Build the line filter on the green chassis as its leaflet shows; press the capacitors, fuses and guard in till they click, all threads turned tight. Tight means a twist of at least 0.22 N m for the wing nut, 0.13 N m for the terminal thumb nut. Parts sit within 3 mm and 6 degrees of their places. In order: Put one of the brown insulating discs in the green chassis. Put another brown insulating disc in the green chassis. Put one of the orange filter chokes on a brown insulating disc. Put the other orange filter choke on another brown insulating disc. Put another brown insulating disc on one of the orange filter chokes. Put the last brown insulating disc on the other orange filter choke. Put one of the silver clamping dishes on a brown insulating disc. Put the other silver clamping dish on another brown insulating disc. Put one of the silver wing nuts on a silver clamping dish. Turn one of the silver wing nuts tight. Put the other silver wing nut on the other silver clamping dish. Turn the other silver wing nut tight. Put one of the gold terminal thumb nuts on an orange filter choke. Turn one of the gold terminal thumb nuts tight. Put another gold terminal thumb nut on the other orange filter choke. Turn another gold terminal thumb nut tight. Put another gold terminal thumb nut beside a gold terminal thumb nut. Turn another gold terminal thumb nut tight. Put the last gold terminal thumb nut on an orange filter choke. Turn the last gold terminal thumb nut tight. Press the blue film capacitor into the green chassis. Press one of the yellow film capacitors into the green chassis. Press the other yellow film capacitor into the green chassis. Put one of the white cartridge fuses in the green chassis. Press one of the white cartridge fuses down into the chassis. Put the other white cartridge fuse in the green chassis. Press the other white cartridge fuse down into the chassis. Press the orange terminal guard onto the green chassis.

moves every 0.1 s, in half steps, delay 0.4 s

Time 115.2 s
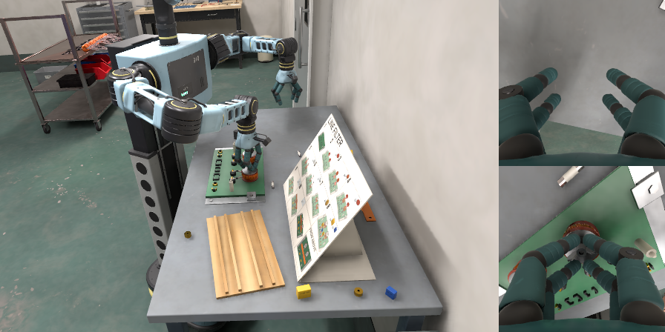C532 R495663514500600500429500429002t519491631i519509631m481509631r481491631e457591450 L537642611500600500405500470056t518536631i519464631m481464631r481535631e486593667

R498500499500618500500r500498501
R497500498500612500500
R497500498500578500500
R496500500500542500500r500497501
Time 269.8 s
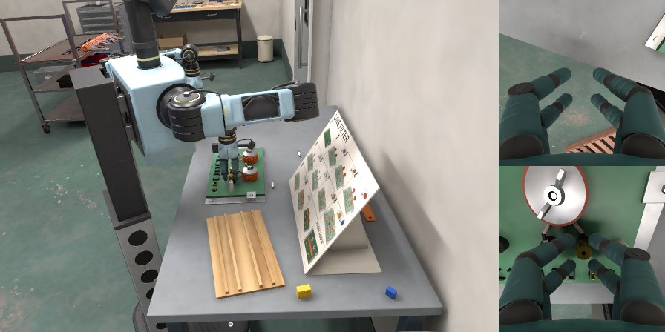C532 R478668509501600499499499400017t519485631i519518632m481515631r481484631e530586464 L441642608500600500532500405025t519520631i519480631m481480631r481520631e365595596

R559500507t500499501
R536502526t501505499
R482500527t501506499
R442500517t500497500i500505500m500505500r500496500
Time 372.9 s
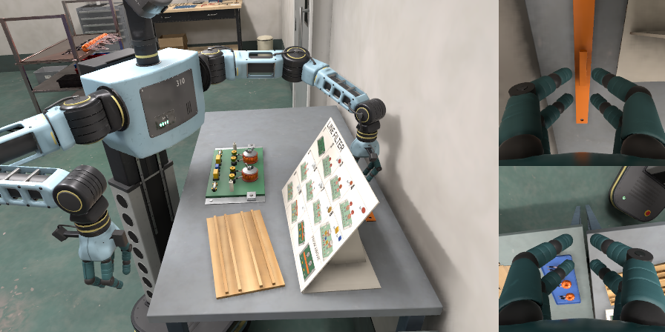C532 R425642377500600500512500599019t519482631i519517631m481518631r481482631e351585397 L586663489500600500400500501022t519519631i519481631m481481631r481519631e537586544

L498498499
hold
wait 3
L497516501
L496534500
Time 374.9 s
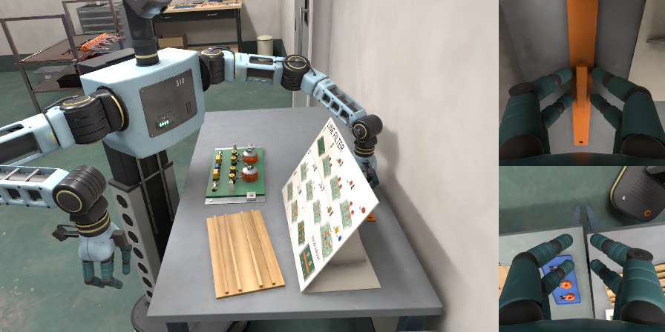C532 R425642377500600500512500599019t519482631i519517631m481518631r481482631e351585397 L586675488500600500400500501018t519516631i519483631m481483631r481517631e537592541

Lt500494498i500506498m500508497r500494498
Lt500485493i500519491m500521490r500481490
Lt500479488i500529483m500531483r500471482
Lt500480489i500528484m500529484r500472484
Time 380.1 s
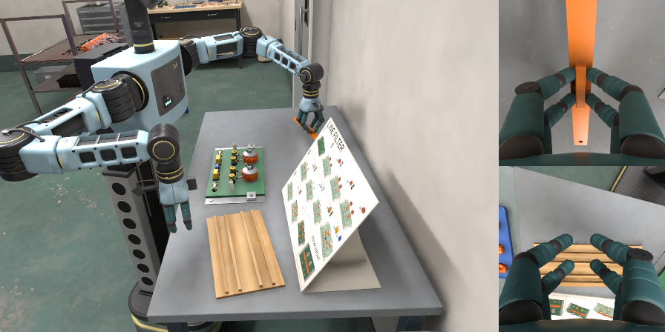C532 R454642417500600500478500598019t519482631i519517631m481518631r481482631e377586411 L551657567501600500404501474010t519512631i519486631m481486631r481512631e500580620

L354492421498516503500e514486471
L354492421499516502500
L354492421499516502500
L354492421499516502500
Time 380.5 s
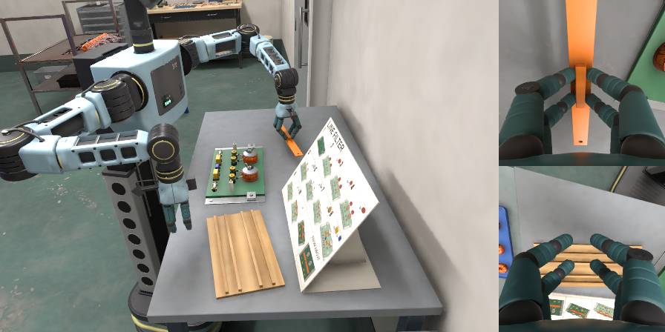C532 R454642417500600500478500598019t519482631i519517631m481518631r481482631e378585411 L527656553501600500401501483010t519512631i519486631m481486631r481512631e499578621

L356494425499516502500
L370502433499514502500
L390512442498512503500
L425524463498508503500
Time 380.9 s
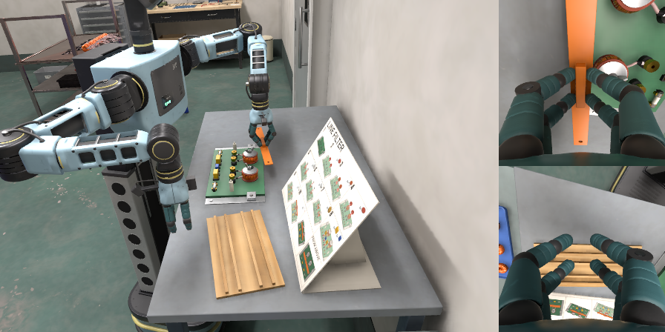C532 R454642417500600500478500598019t519482631i519517631m481518631r481482631e378586411 L502655539501600500400501492010t519512631i519486631m481486631r481512631e503577613

L457528479
L481520493499502502500
hold
hold
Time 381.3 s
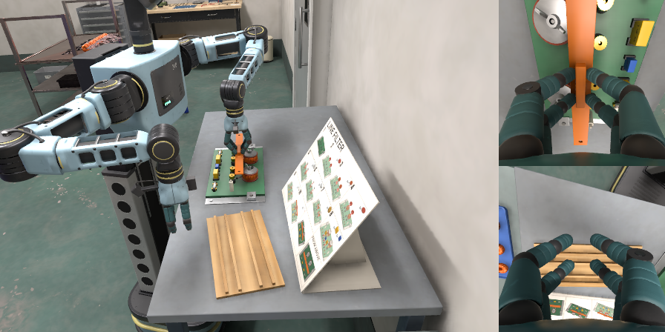C532 R454642417500600500478500598019t519482631i519517631m481518631r481482631e378586411 L483656529501600500400501500010t519512631i519486631m481486631r481512631e507578598

hold
L495504504
L492508505500502500500
L492512505
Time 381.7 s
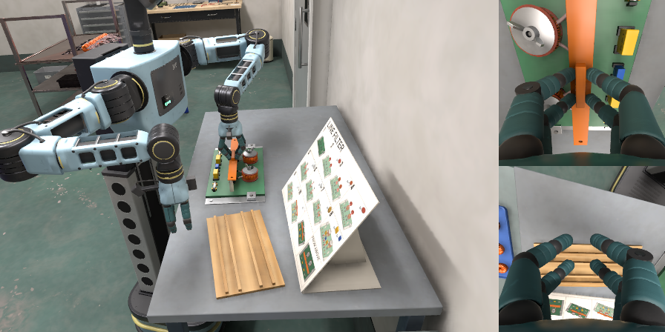C532 R454642417500600500478500598019t519482631i519517631m481518631r481482631e378586411 L481659528500600500400500500010t519512631i519486631m481486631r481512631e508580596

L496510502
L496510502
L499508502
hold
L499502502
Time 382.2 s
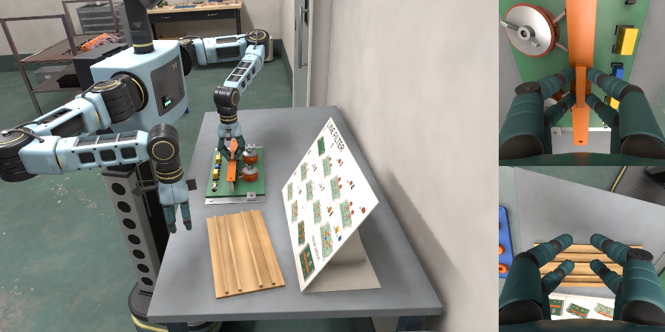C532 R454642417500600500478500598019t519482631i519517631m481518631r481482631e378586411 L480660528500600500400500501010t519512631i519486631m481486631r481512631e508581595

hold
hold
hold
L499506502
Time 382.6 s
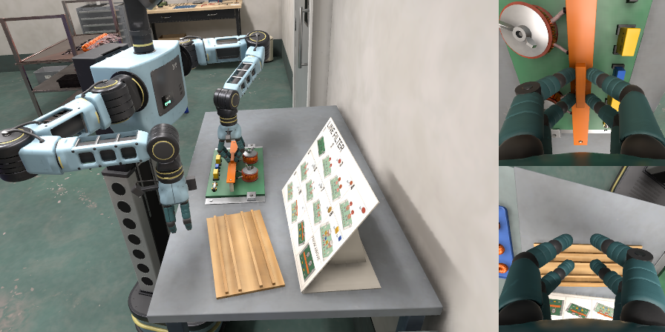C532 R454642417500600500478500598019t519482631i519517631m481518631r481482631e378586411 L480662528500600500400500501010t519512631i519486631m481486631r481512631e508581595

L499510502
L499514502
L497516501
L499520502t500478488i500531482m500532481r500470481e500506496
L499522502e501508494
L499522502t500477487i500532480m500533480r500469480e500504493
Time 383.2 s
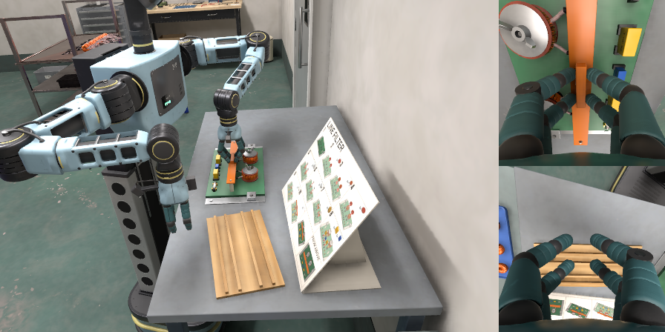C532 R454642417500600500478500598019t519482631i519517631m481518631r481482631e378586411 L480662528500600500400500501010t519512631i519486631m481486631r481512631e508582595

Li500533480m500534479r500468480e501510494
Lt500476486i500534478m500536477r500467478
Lt500475486i500536477m500538476r500465477
Lt500474485i500537476m500538475r500464476
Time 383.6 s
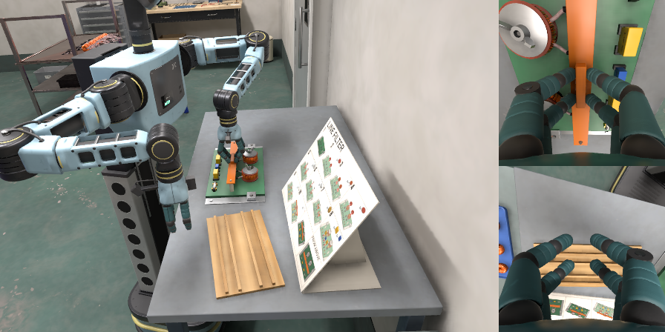C532 R454642418500600500478500598019t519482631i519517631m481518631r481482631e378585411 L480663528501600500400501501010t519512631i519486631m481486631r481512631e508581594

L499520502r500465476
L499514502t500481490i500529484m500530483r500473484
L499506502t500495497i500512495m500512495r500491495
L499504502t500505500i500498500m500498500r500505500
L499498502t500507500i500495500m500495500r500507500
L502482508t500518500i500483500m500483500r500518500
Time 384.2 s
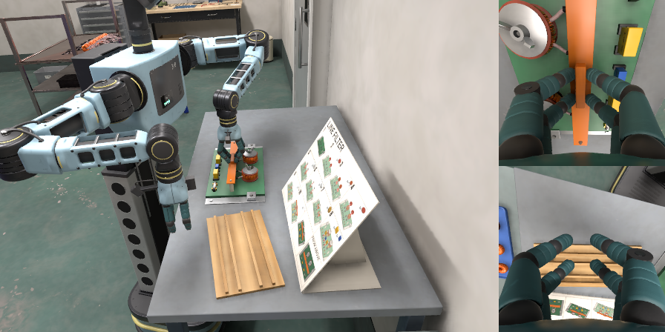C532 R454642417500600500478500598019t519482631i519517631m481518631r481482631e378586411 L480663528501600500400501501010t519512631i519486631m481486631r481512631e508581594

L509462519500500500500t500517500i500481500m500481500
L531442550t500509500i500489500m500489500r500509500
L552432581t500501500i500498500m500498500
L569426608
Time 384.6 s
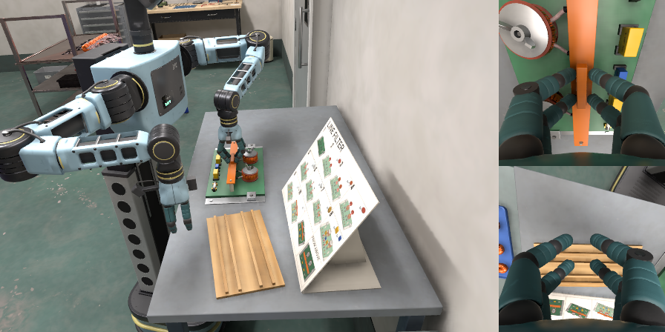C532 R454642417500600501478499598019t519482631i519517631m481518631r481482631e378586411 L480662528500600500400500501024t519521631i519481631m481481631r481519631e508581595

L576426619t500498500
L576428619
L572434614
L559446593
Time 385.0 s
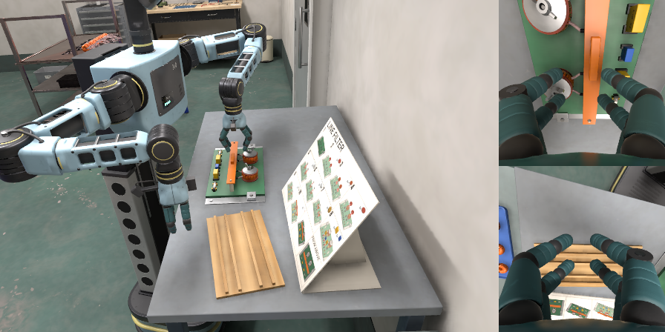C532 R454642417500600501478499598019t519482631i519517631m481518631r481482631e378586411 L488651539500600499400500501042t519529631i519471631m481471631r481529631e503575612

L545460570
L525476540
hold
hold
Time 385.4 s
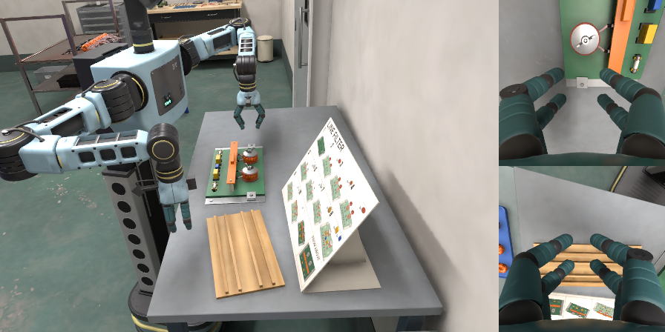C532 R454642417500600501478499598019t519482631i519517631m481518631r481482631e378586411 L500640558500600499400500501040t519528631i519472631m481472631r481529631e488574634

L499500502
hold
hold
hold
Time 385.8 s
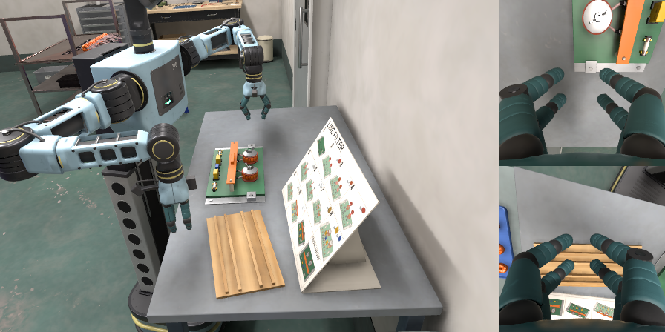C532 R454642417500600500478500598019t519482631i519517631m481518631r481482631e378586411 L504637563500600500400500501040t519528631i519472631m481472631r481529631e485574638

hold
L499502502
hold
hold
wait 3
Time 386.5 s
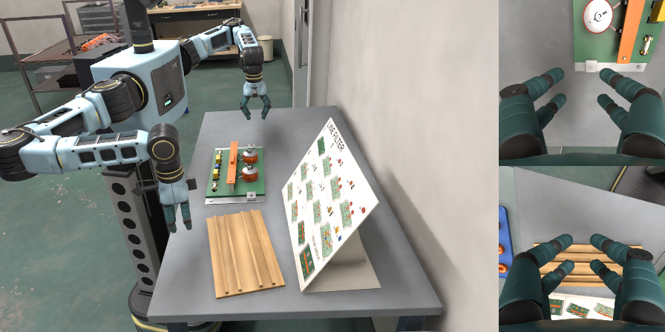C532 R454642417500600500478500598019t519482631i519517631m481518631r481482631e378586411 L504637563500600500400500501040t519528631i519472631m481472631r481529631e485575637

hold
hold
hold
hold
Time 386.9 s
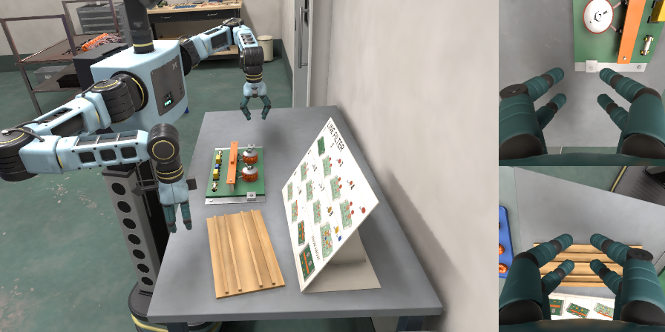C532 R454642417500600500478500598019t519482631i519517631m481518631r481482631e378586411 L504637563500600500400500501040t519528631i519472631m481472631r481529631e485575637

hold
hold
hold
hold
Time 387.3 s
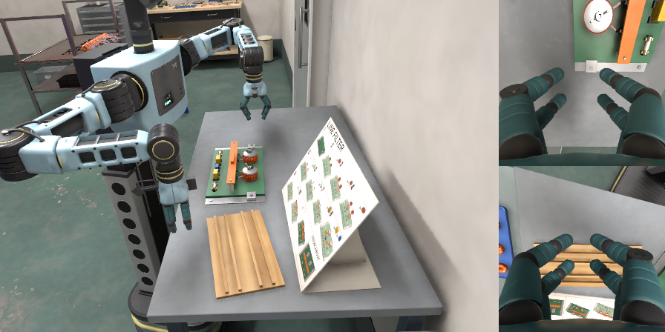C532 R454642417500600500478500598019t519482631i519517631m481518631r481482631e378586411 L504637563500600500400500501040t519528631i519472631m481472631r481529631e485575637

done
